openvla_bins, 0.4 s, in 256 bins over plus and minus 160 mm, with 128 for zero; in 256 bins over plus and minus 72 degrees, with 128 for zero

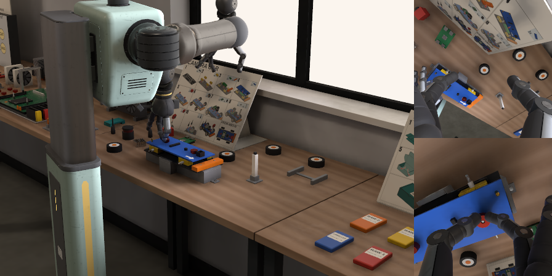R -154 -4 2292, -3 93 36, -39 -34 86, 4, tips 0 -12 142, 23 93 137, 0 10 144, -23 92 138. L 71 -253 2371, 1 95 33, 99 4 -14, 76, tips 0 47 144, 23 -103 129, 0 -46 146, -23 -103 129. Base. Camera 1623, 0 -94 -33

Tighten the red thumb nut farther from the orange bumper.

128 128 128 128 162 140 0 128 128 129 128 125 130 128 128 128 128 122 131 128 128 128 128 128 128 154 128 128 128 128 128 128 128 128 128 128 128 128 128 128 128
